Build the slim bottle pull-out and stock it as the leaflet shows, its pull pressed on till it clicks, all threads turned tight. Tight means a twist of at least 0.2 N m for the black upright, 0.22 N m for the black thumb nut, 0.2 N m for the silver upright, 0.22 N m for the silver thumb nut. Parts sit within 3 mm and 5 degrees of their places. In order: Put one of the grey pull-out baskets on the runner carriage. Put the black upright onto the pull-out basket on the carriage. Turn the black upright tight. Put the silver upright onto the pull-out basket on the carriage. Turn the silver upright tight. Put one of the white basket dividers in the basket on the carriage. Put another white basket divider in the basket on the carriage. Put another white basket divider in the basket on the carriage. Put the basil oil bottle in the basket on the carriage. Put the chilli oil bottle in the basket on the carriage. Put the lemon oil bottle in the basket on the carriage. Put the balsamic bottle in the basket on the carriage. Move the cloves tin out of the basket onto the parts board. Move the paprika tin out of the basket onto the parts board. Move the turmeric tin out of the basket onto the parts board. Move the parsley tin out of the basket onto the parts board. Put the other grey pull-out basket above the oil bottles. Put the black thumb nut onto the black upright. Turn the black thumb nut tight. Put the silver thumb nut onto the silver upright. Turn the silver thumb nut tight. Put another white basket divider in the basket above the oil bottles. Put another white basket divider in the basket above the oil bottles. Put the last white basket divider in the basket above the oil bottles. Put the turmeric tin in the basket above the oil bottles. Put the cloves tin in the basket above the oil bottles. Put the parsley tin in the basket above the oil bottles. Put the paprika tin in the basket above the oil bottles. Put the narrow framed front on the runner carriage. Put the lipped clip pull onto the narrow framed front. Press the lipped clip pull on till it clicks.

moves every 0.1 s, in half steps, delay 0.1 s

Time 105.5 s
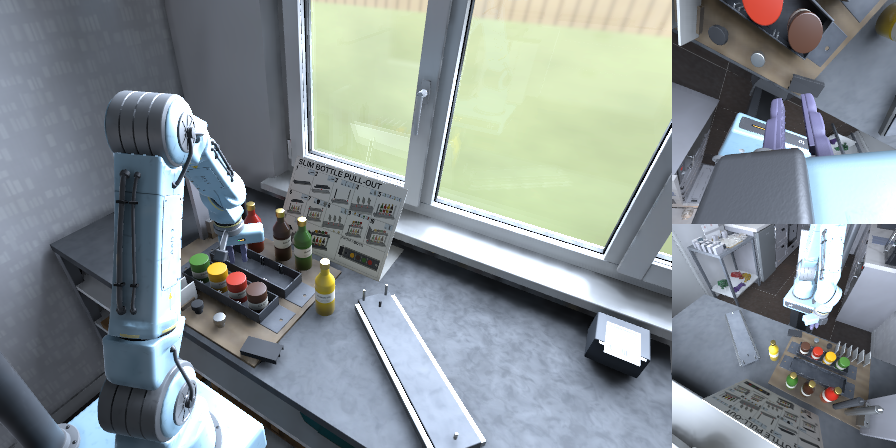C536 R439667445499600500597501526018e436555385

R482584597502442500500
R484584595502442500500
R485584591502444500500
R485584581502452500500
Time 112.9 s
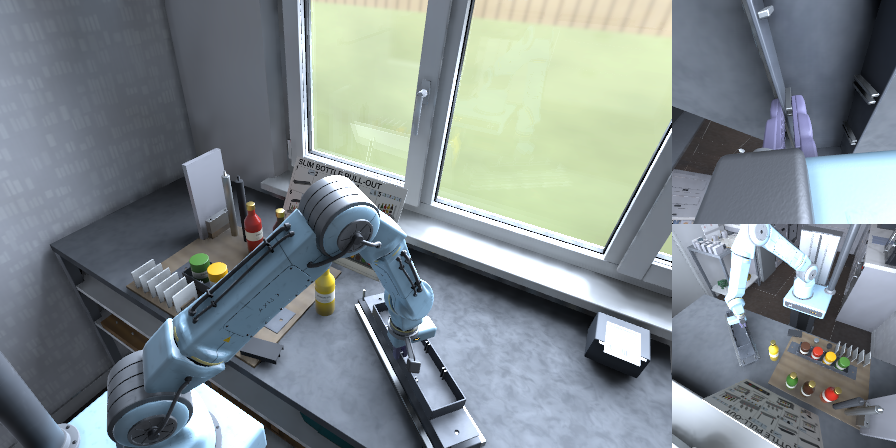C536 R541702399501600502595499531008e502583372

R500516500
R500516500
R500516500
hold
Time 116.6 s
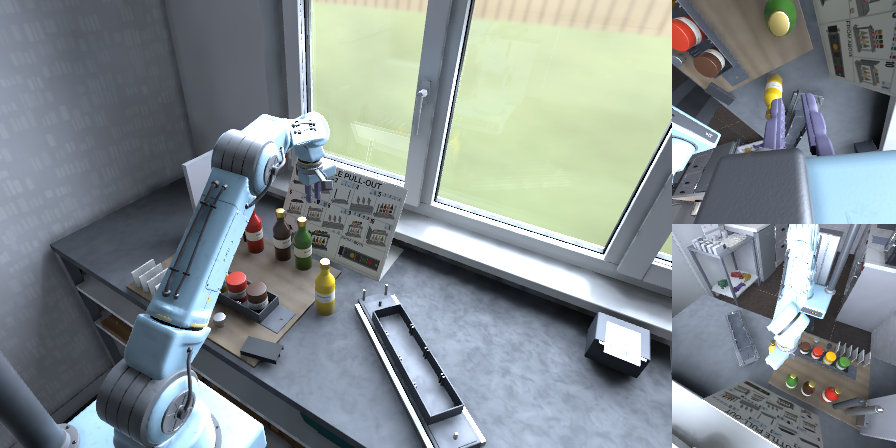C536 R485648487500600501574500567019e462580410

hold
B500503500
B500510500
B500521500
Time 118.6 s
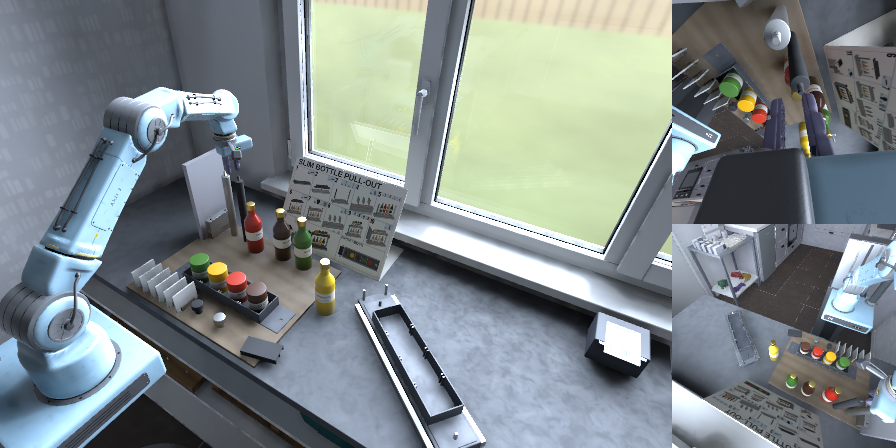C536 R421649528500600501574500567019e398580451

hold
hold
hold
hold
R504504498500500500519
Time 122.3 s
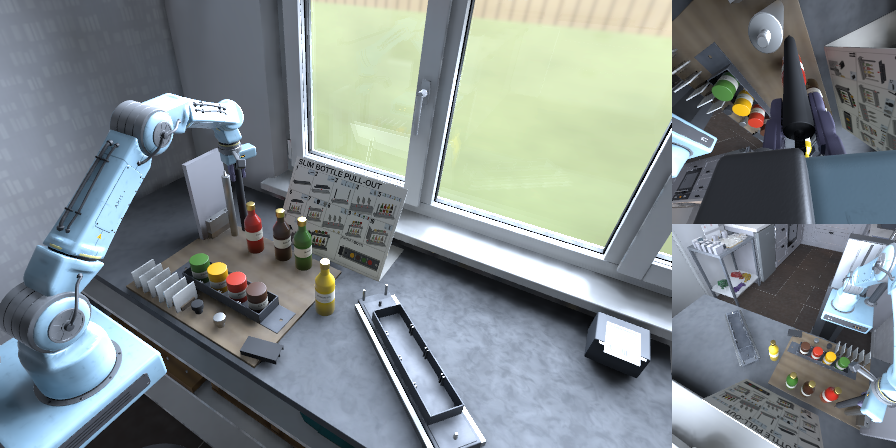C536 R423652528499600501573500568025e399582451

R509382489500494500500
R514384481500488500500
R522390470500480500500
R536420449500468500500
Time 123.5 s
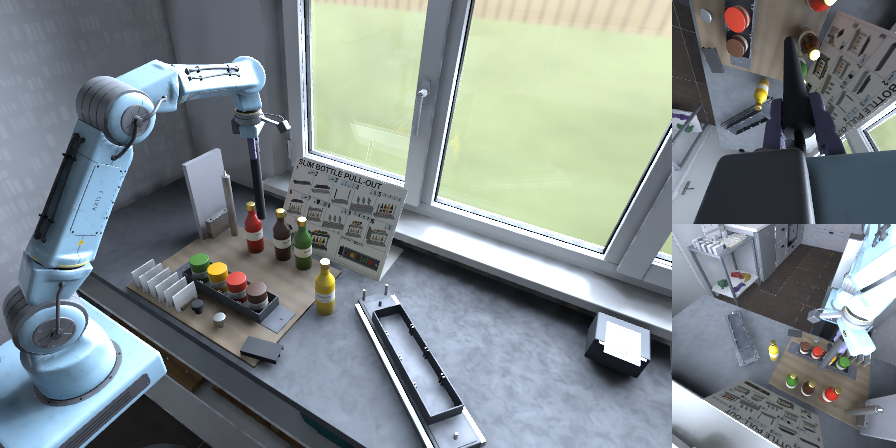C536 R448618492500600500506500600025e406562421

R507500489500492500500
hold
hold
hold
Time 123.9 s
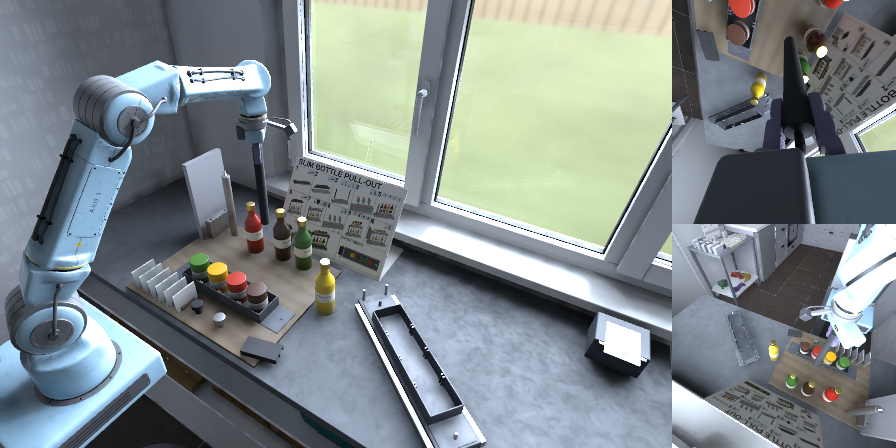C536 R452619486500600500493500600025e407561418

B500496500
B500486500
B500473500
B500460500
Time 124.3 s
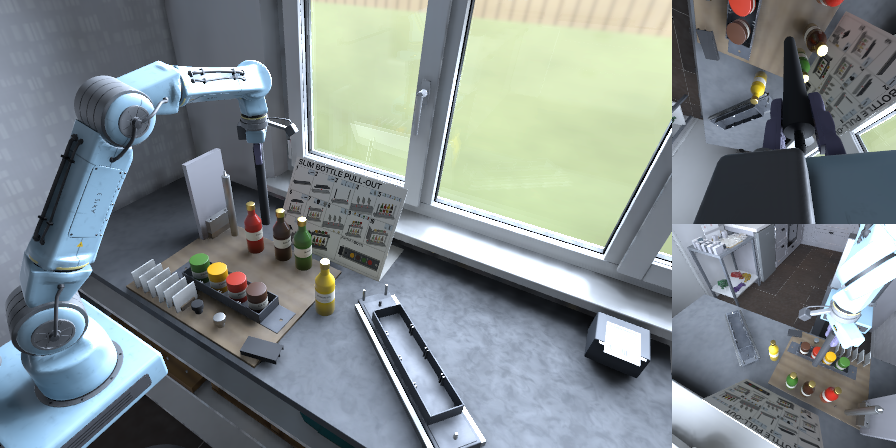C536 R453619486500600500493500600025e409561417

B500450500
B500444500
B500442500
B500445500
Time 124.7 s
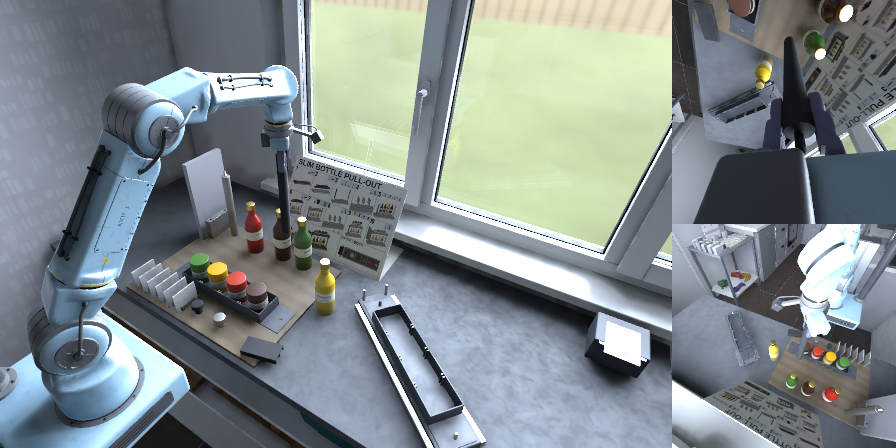C536 R471619474500600500493500600025e426561406

B500452499
R498498502 B500463499
B500475500
B500489500
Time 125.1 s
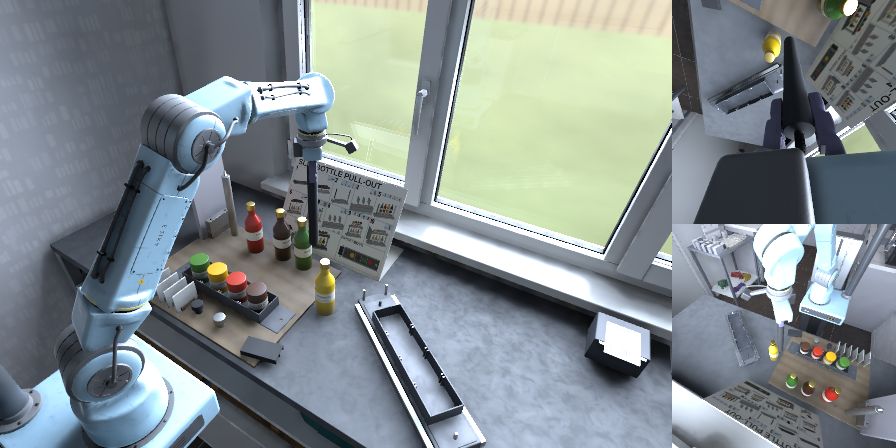C536 R490619462500600501494499600025e445561394

hold
hold
hold
hold
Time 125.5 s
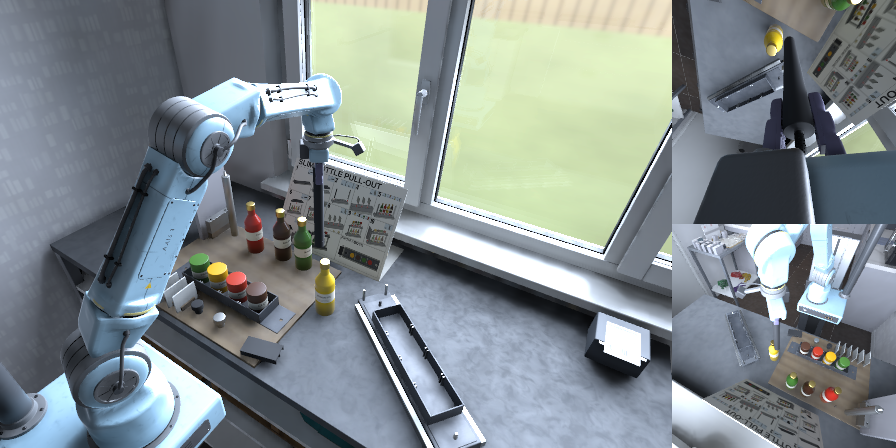C536 R492619461500600500494500600025e447561393

hold
hold
R521500494
R543504485
R566520475
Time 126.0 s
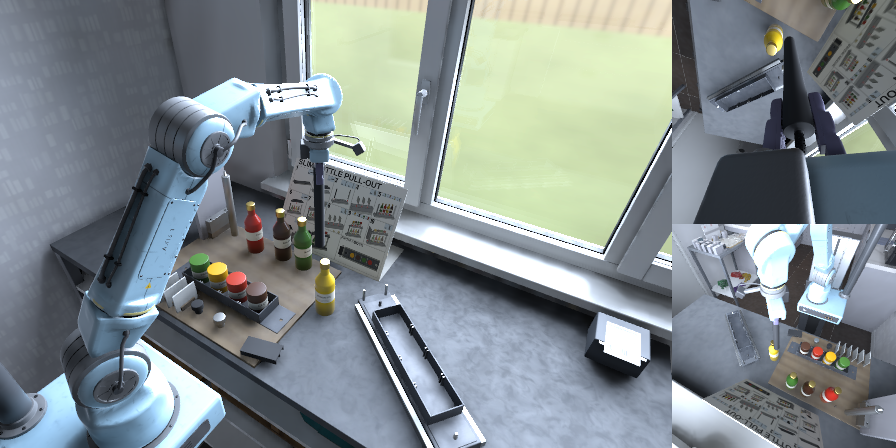C536 R494619460500600500493500600025e448562393

R581536470
R587558469
R585578469
R579586470
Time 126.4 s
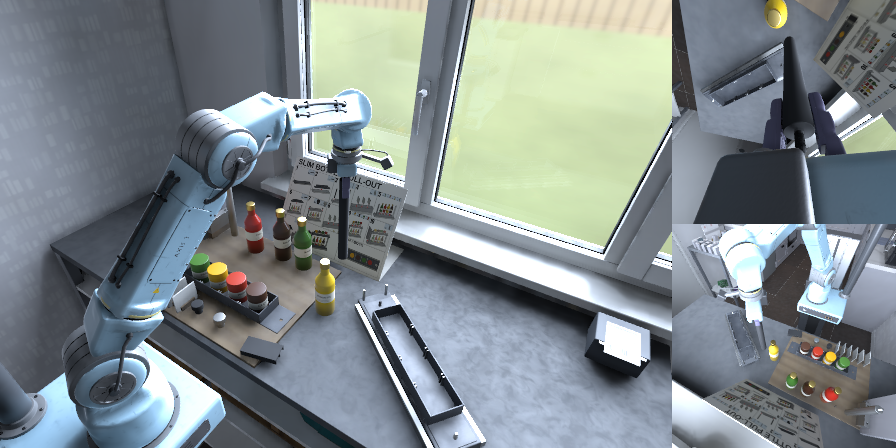C536 R511627454500600500494500600025e457567393

R576588472
R572582474
R564572475
R548552482
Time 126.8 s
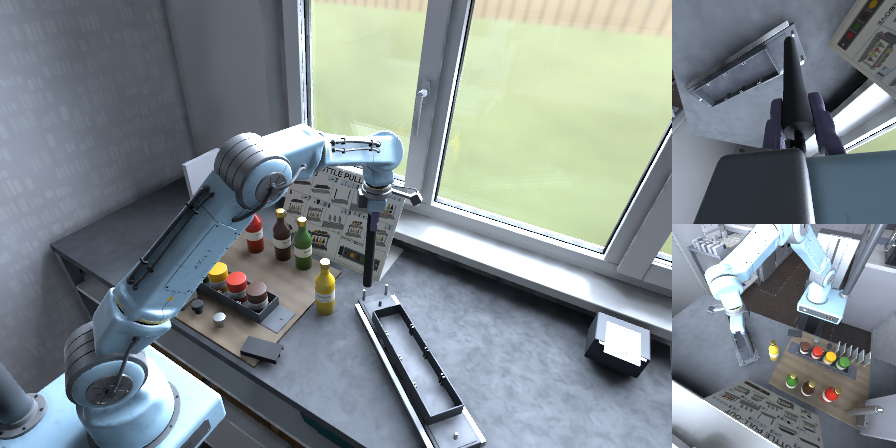C536 R528646448500600500494500600025e470577393

R533536489
R517518493
hold
hold
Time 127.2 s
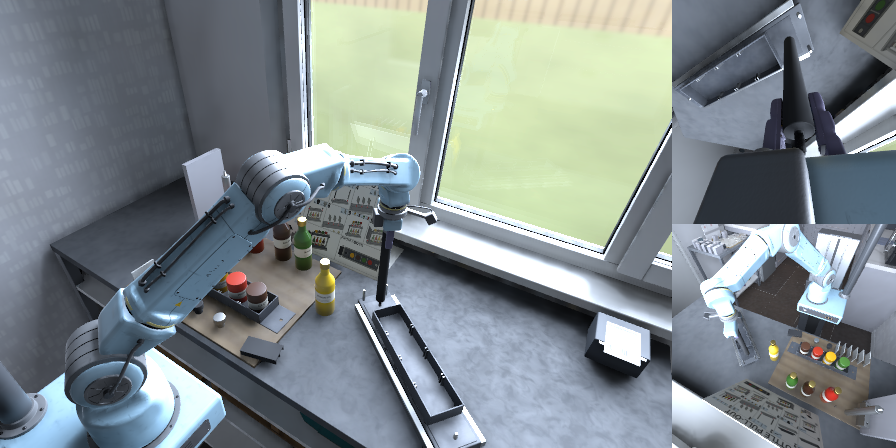C536 R536655445500600500494500600025e476583393

hold
hold
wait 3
R500504502500498500500
R502512504
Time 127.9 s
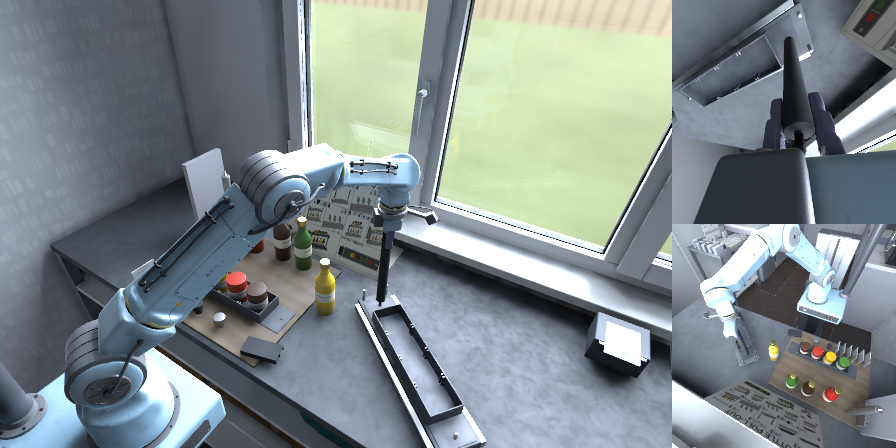C536 R536655445500600500494500600025e476583393

R500516502
R500516500
R500516500
R500518500
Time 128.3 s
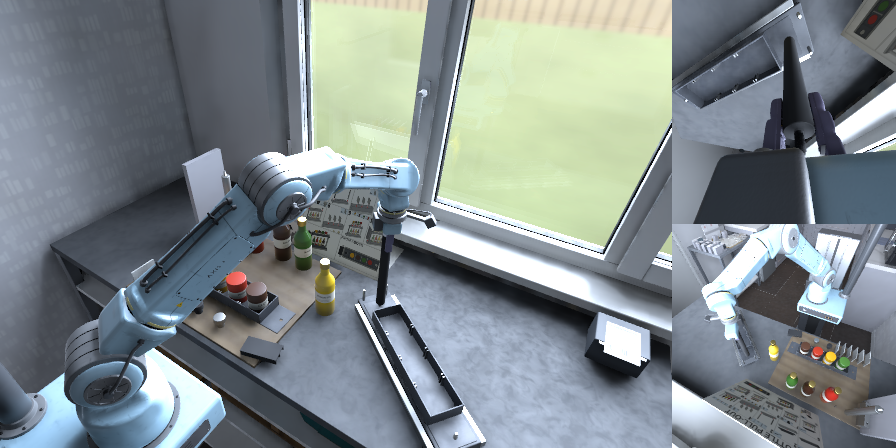C536 R536658445500600500493500600025e476584393

hold
R500502500
hold
hold
R494502500500542500500
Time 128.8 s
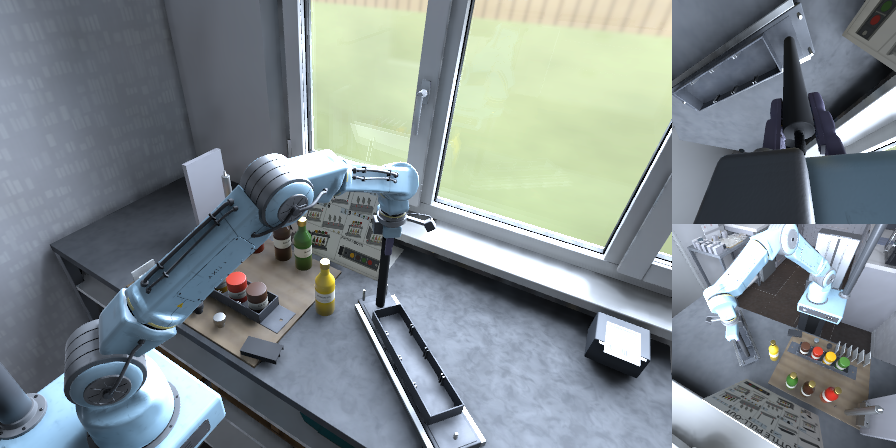C536 R536660445500600500493500600025e477585393

R490502501500584500500
R490502503500602500500
R490502505500604500500
R489502507500606500500
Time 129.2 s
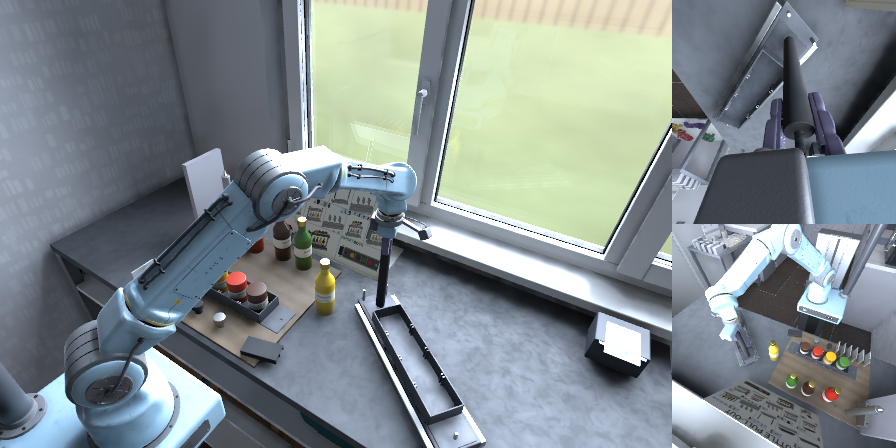C536 R534660445500600501543500590025e474583396

R491502507500606500500
R493502509500606500500
R497502510500606500500
R499502510498606500500
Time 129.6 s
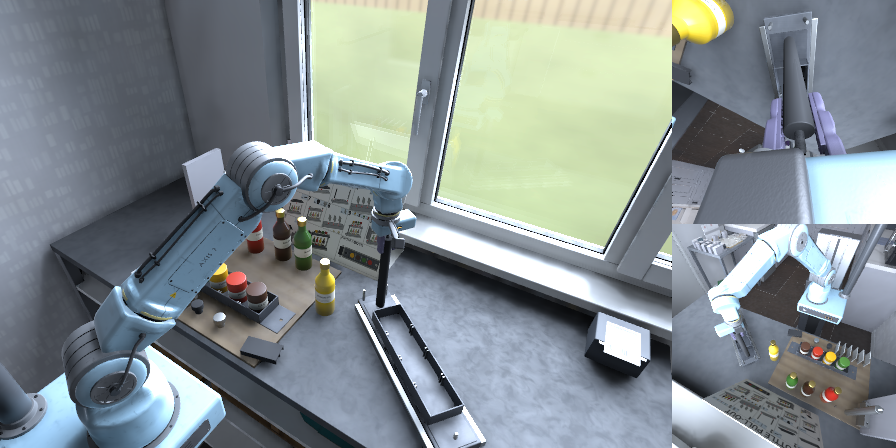C536 R532660447500600501595500532025e470582401

R501502512498610500500
R503502510498610500500
R507500509498610500500
R509500507498612500500
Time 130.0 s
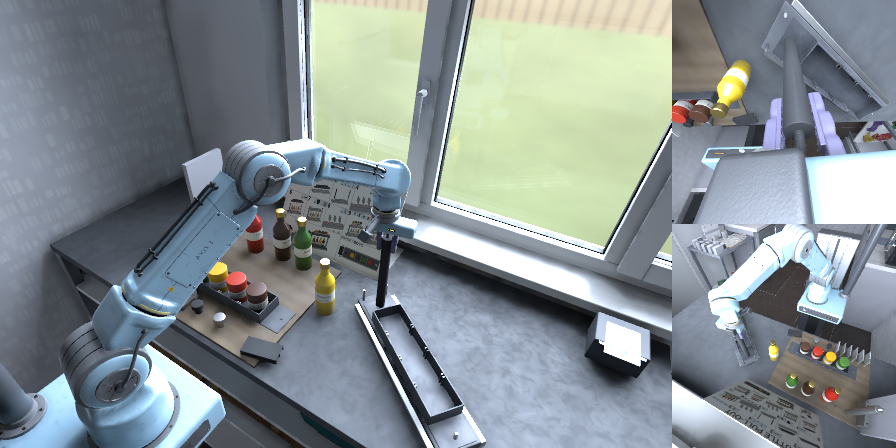C536 R532660450500600501588500452025e466584408

R512500505498612500500
R512500503498610500500
R514500501498612500500
R514500497498610500500
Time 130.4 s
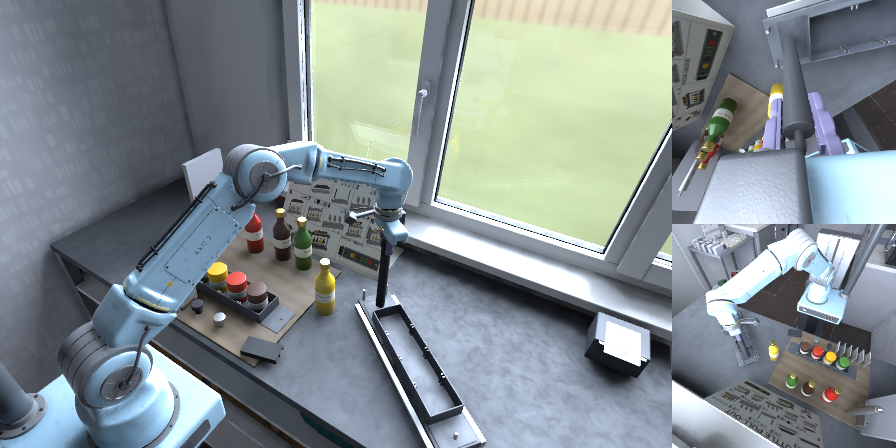C536 R534660452500600501521501402025e464588414

R514500495498612500500e494528530
R515500493498612500500
R513500489498610500500
R511500487498610500500
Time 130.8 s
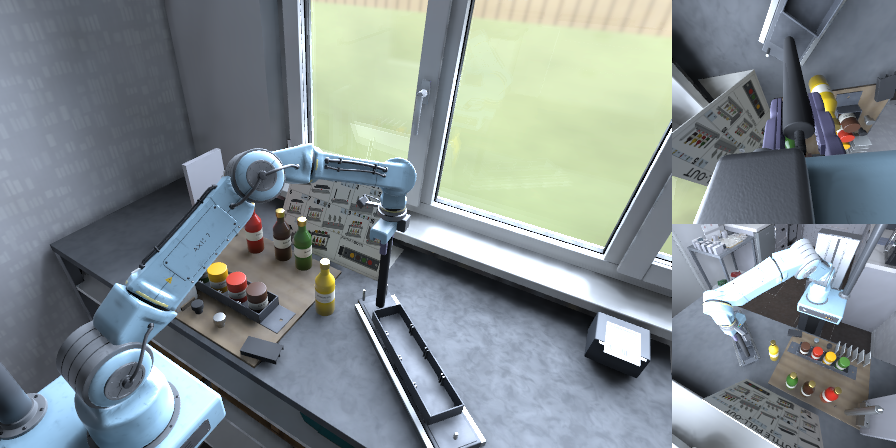C536 R536660452500600501441500420025e463593420

R509500485498612500500
R507500485498610502500
R505498484498610502500
R503498482500612500500
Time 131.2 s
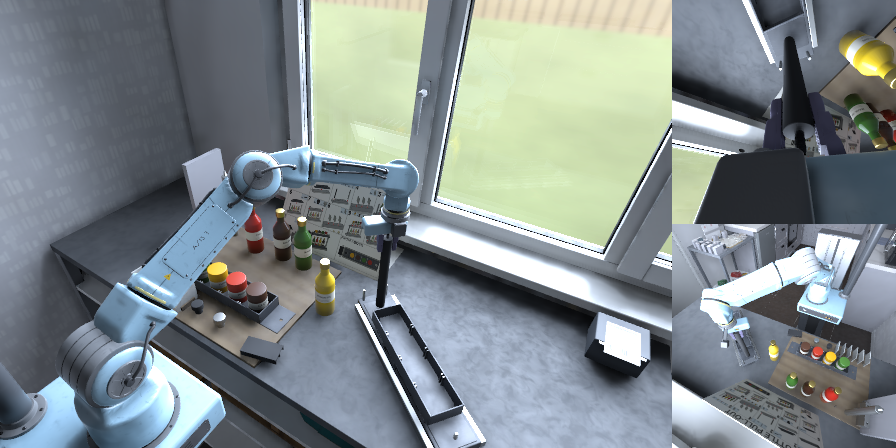C536 R538661450500600501402500480025e461598424

R499498484500612500500
R497498484500612500500
R497498486500612500500e486528527
R495498488500612500500e484532529
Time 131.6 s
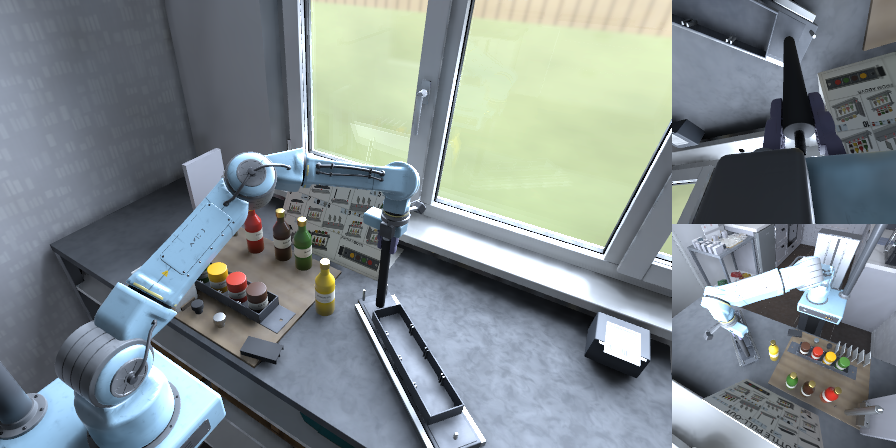C536 R537661447500600501427500569025e458601429

R493496489500612500500
R493496491500610500500
R493496493500612500500
R496496496500586500500
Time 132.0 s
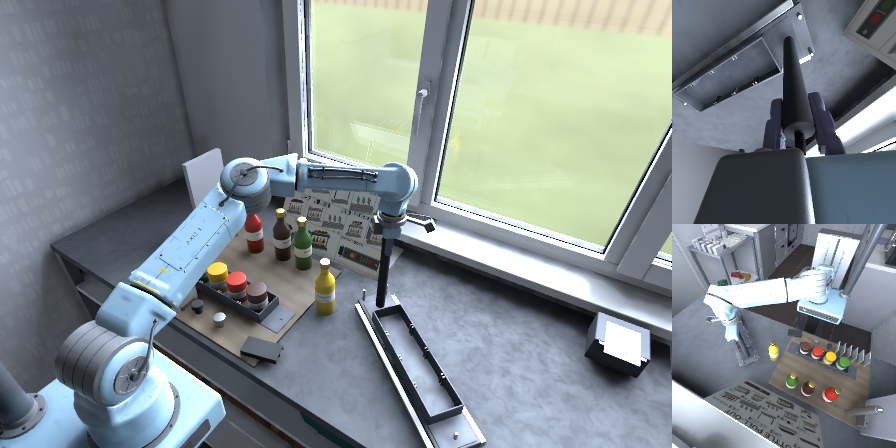C536 R535661446500600500503500600025e454608436

R500496494500542500500
R502496494500512500500
hold
hold
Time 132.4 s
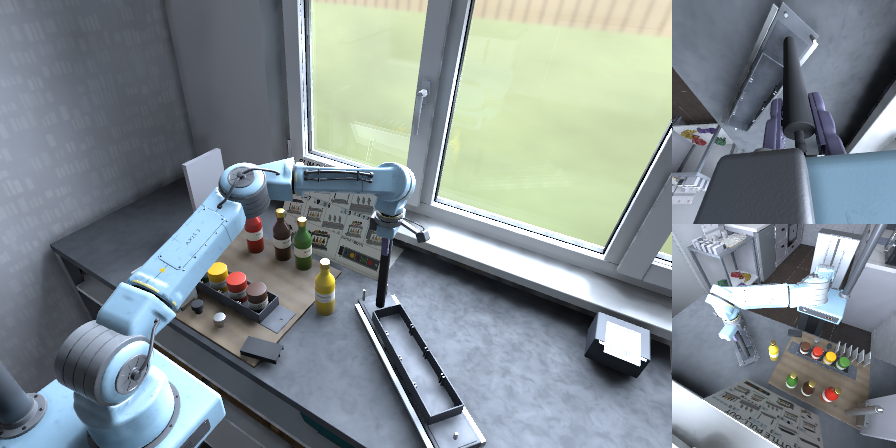C536 R534661446500600500541500591025e453612438

R504496494500500500510
R504496494500500500509
hold
hold
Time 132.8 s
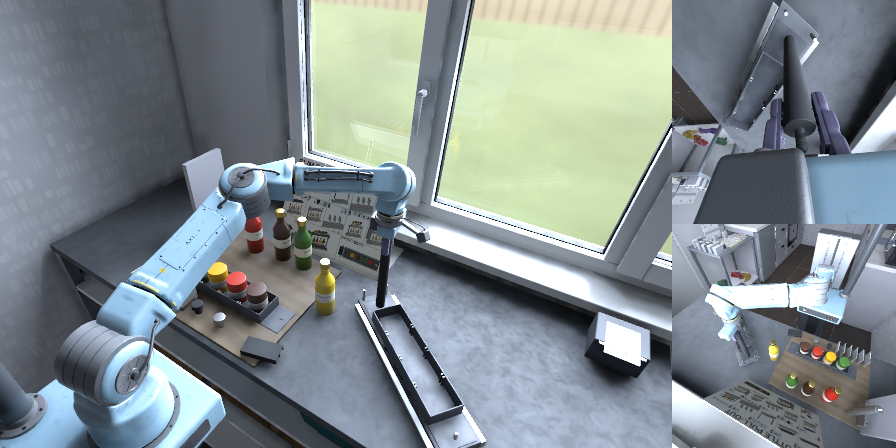C536 R534661446500600500542500591032e453612438

R498502498
R498500494e496512506
R502500494500474500500
R508502497500430500500
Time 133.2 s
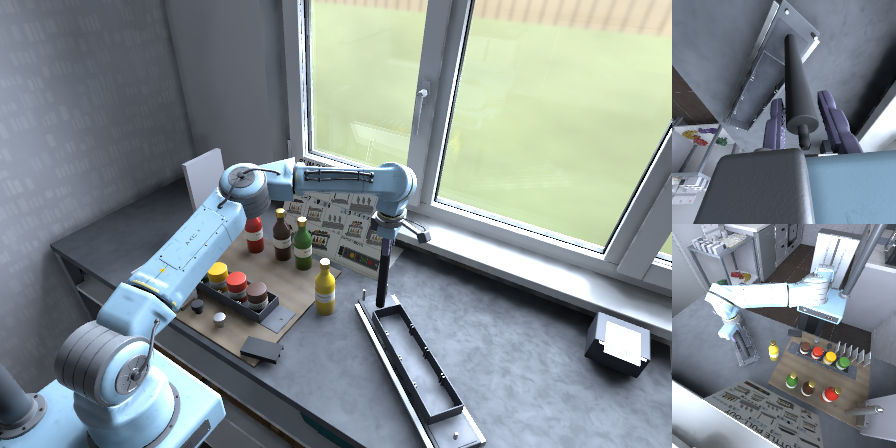C536 R534661445500600501542500591034e453613438

R512500499500400500500
R514500501500390500500
R514500505500390500500
R513500507500390502500
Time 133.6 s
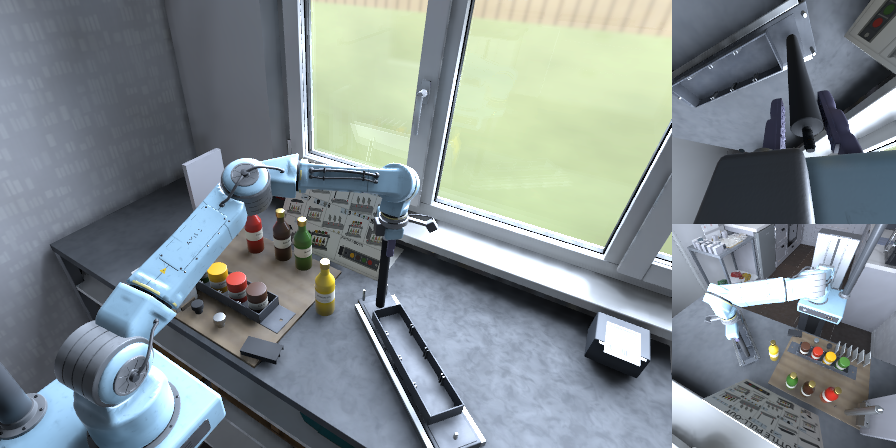C536 R536661445500600500477500597034e455607434

R511500511500390502500
R509500513500390500500e518484479
R505500514500392500500
R501502516500392500500
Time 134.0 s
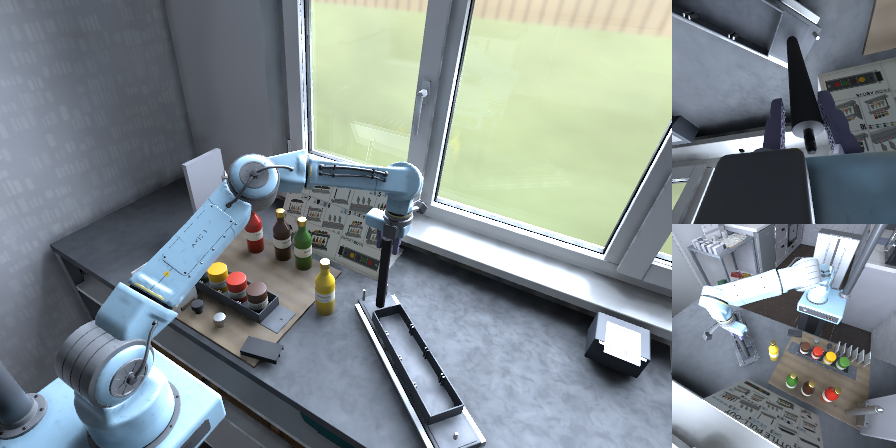C536 R539661447500600500412500547034e460602428

R499500514500390502500
R495500514500388502500
R495500514500390500500
R491500511500392500500
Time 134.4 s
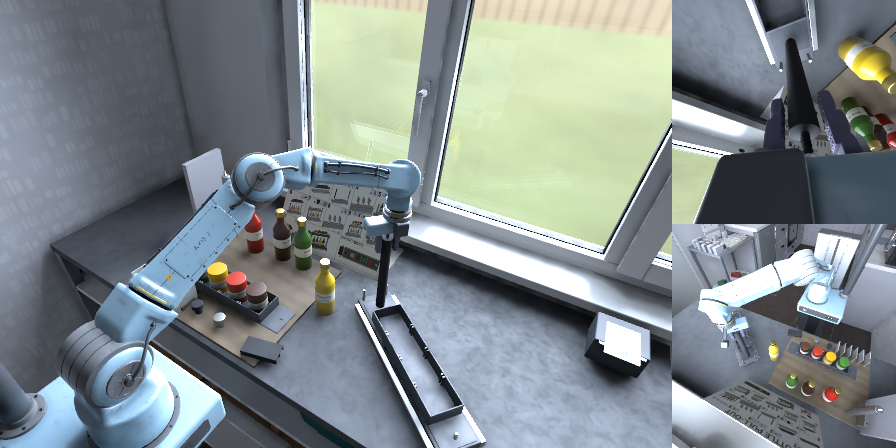C536 R539661450500600500406500465034e463598423

R489500509500390502500
R487500507500390502500
R486500505500390500500e497478486
R484500503500390500500
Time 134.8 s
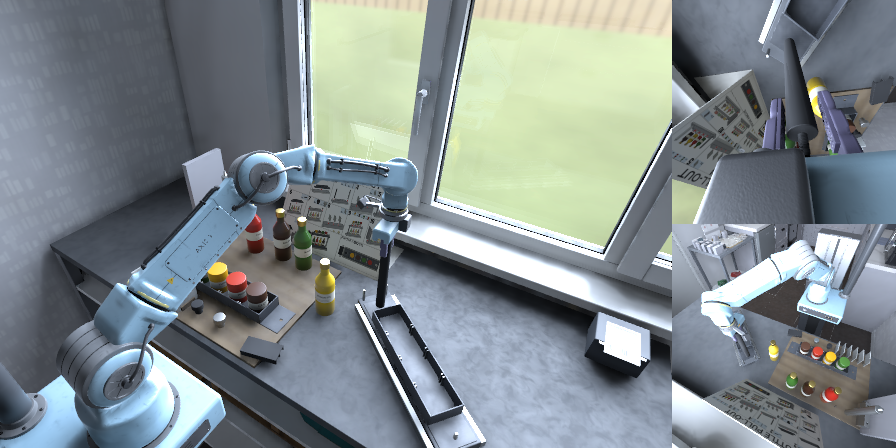C536 R537661452500600500463499407034e464593419

R484500501500390500500
R486500495500390500500
R487498493500390502500
R489500491500390502500
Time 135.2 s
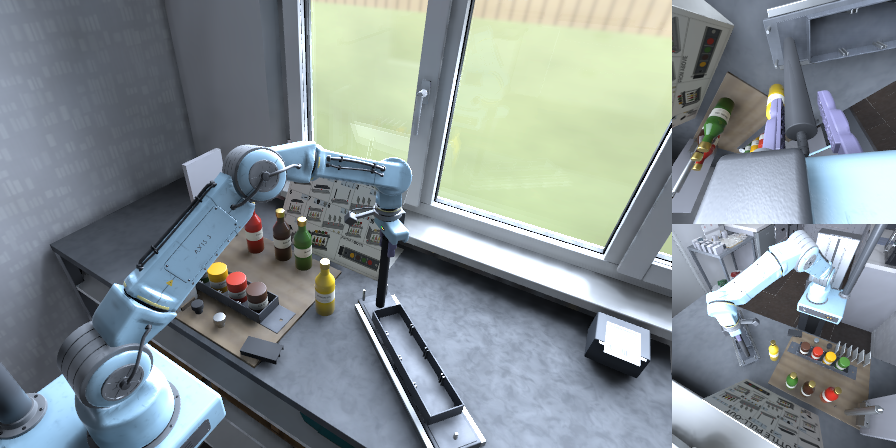C536 R533661452501600500544499410034e464588414

R491500487500390500500
R493500485500392500500
R497500486500390500500
R501500486500390500500
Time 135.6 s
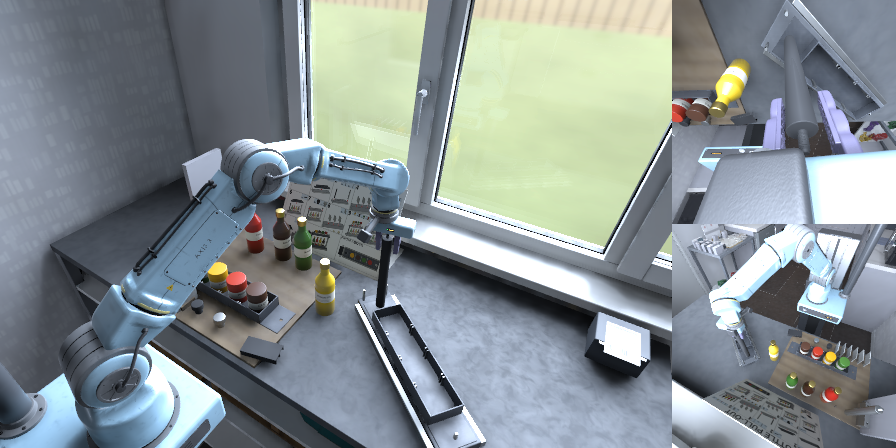C536 R531661449501600500596499473034e466583407

R503498486502390502500
R505500488500394502500
R509502491500396500500
R509500493500396500500
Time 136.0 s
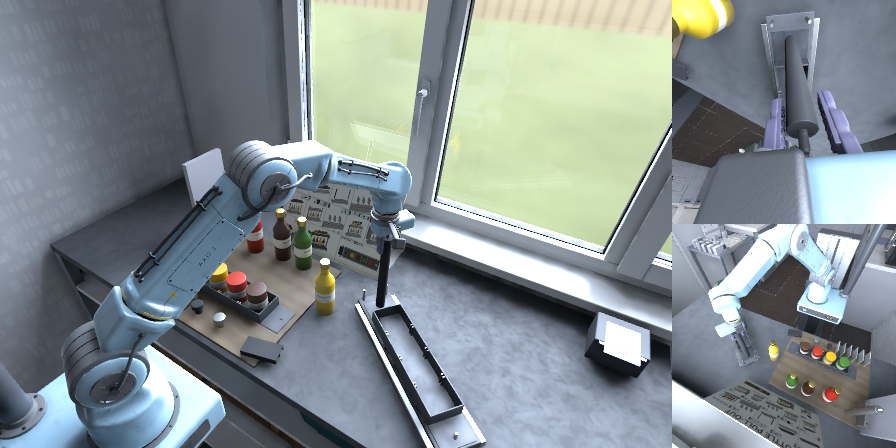C536 R532661446500600500585500553034e470582400

R513500493500394500500e518508479
R514500495500394502500e519512483
R512500499500408502500
R508500503502450500500
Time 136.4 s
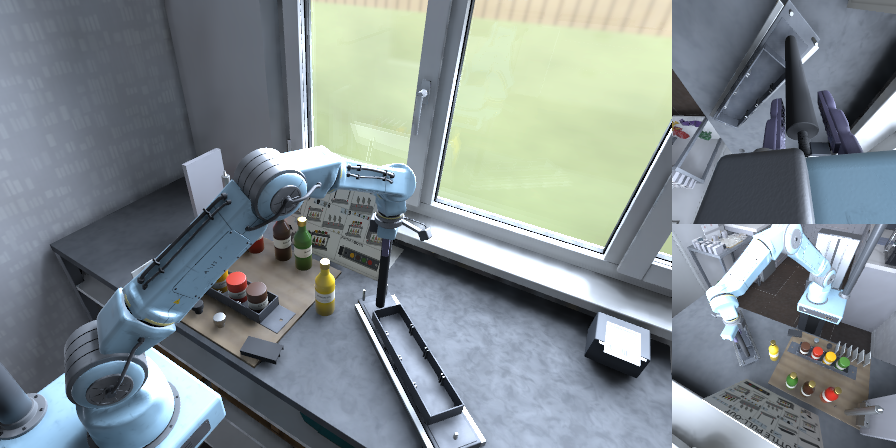C536 R535661445500600500521500598034e475584395

R500502506502484500500
R500500504
hold
hold
R500500502500502500466
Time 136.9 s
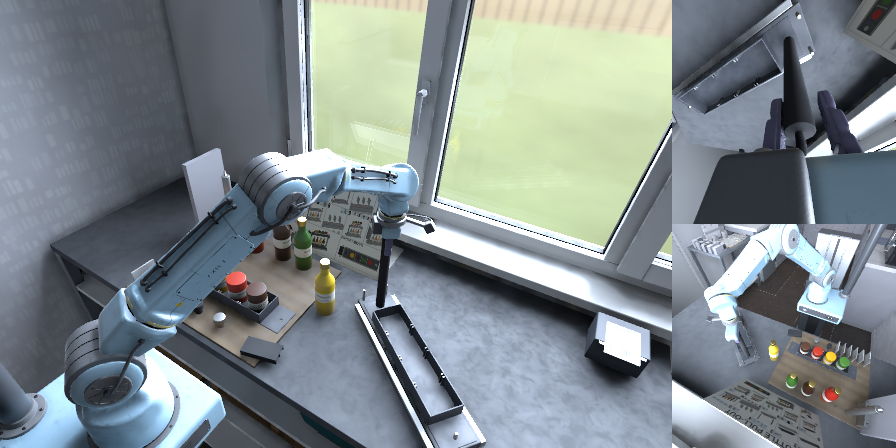C536 R536661445500600501498499600034e476585394

hold
R500500502500500500500
hold
hold
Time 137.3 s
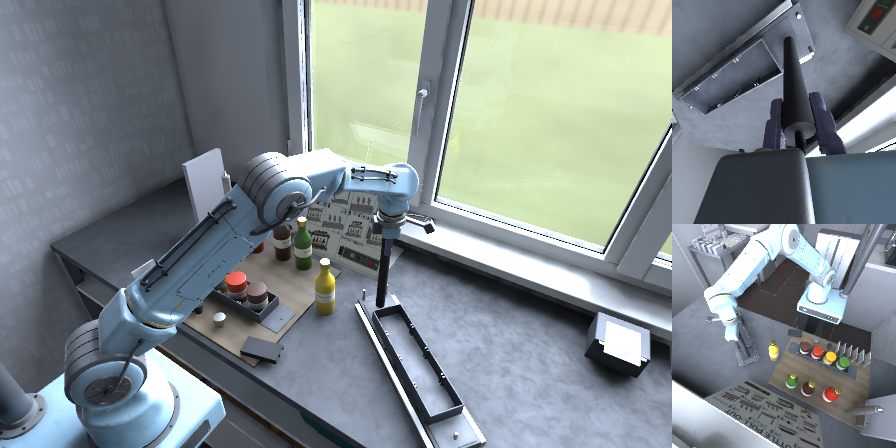C536 R536661445500600501499499600025e476585394

hold
R498500500500514500500
R494500500500552500500
R490500501500588500500
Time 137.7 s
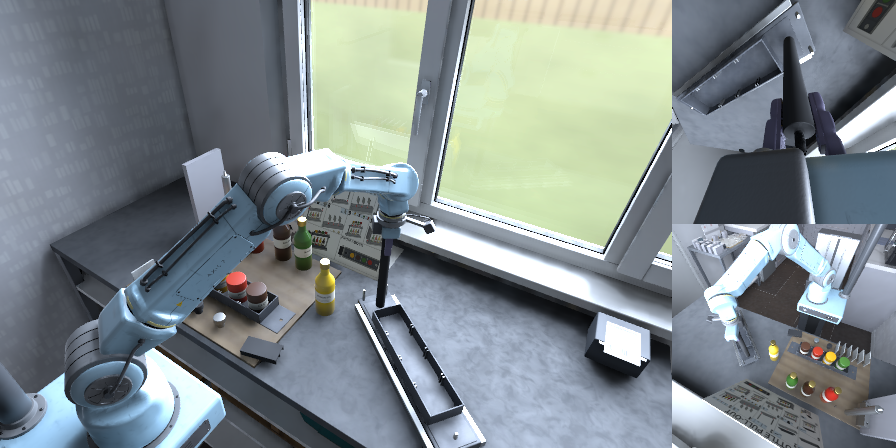C536 R536661445500600501500499600025e476584394

R490500503500602500500
R490500505500606500500
R491500507500606500500
R493500509500608500500
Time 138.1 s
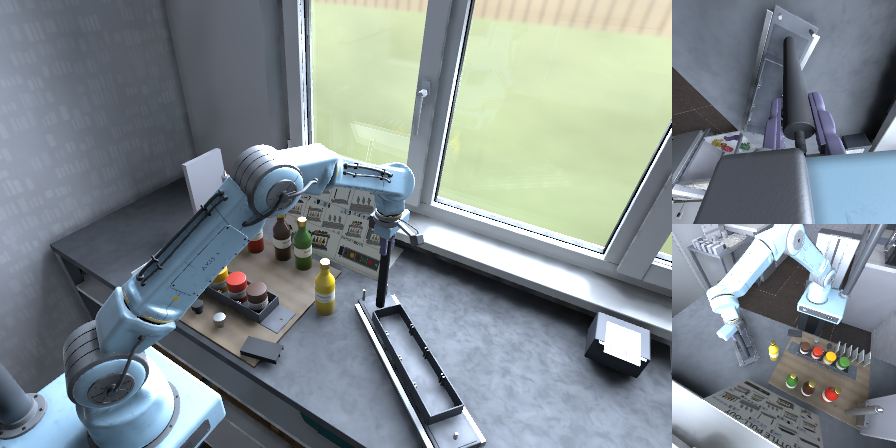C536 R533661446500600501568499573025e472583398

R495500510498608500500
R497500512498610500500
R499500510498610500500
R503500510498610500500
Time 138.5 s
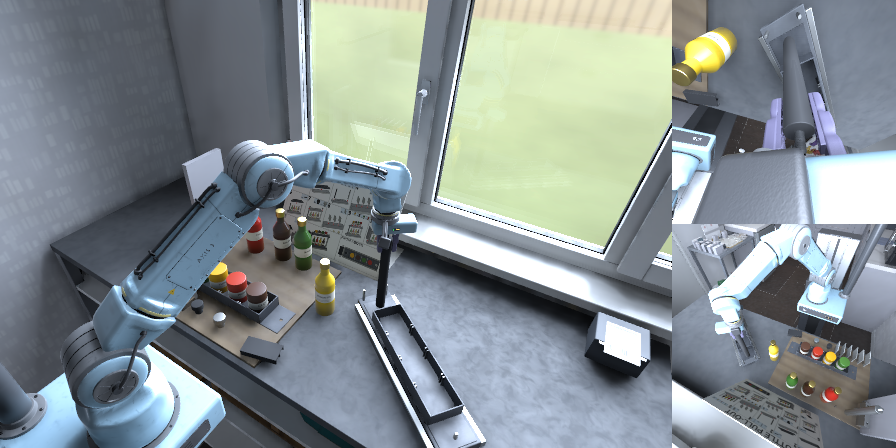C536 R532661448500600501600500500025e468583405

R505500508498610500500
R507500509498614500500
R511500507498614500500
R512500503498614500500
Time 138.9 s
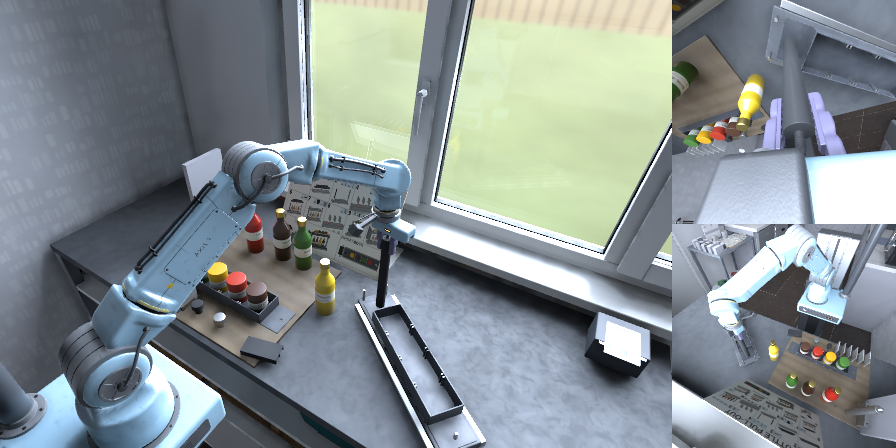C536 R533661451500600500566500425025e465586411

R514500501498614500500
R514500499498614500500e493528532
R514500495498616500500e493530532
R515500493498614500500
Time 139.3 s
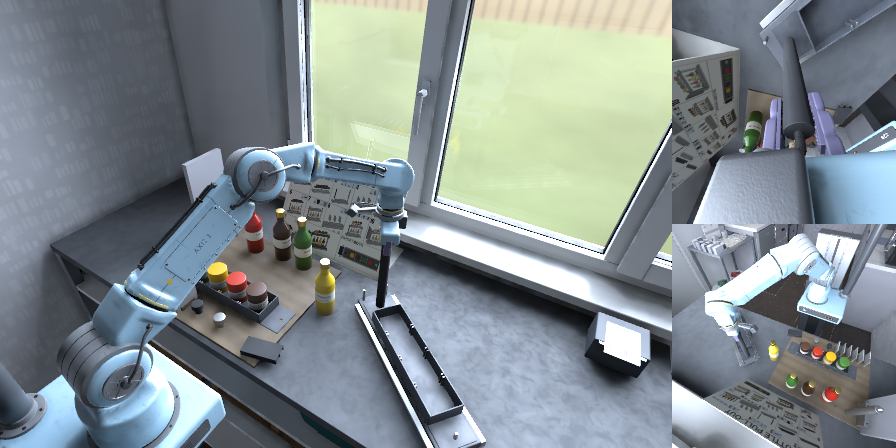C536 R535661452500600500484500401025e463591418

R513500489498616500500
R511500487498614500500
R511500485498614500500
R507498483498616500500
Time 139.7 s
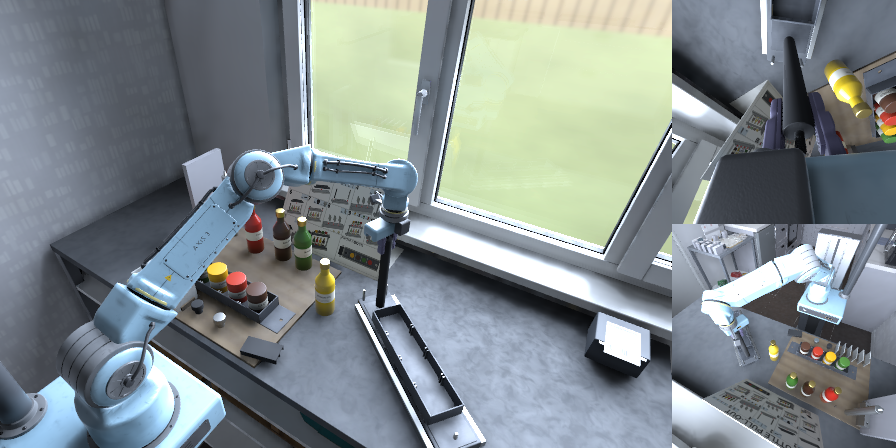C536 R537661451500600500414500448025e462596423

R505498482498616500500
R503498482498614500500
R499498482498616500500
R497498484500616500500
